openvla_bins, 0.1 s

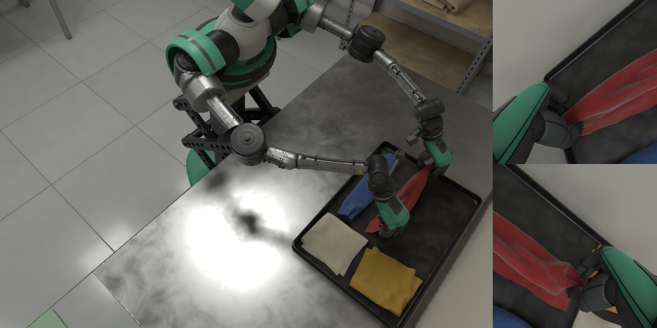R 393 167 1078, -9 49 87, 73 62 -28, 2, tips 16 42 122, 20 59 125, 4 60 124, -12 55 121, -27 57 109. L 549 23 1177, -10 50 86, -72 -63 29, 2, tips 16 -42 122, 21 -58 125, 4 -58 124, -12 -55 122, -28 -57 110. Base. Camera 1042, 0 -57 -82

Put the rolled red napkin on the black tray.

131 132 128 126 130 127 0 128 128 128 128 128 128 128 128 128 128 128 128 128 128 128 131 131 128 126 130 127 0 128 128 128 128 128 128 128 128 128 128 128 128 128 128 128 128 128 128
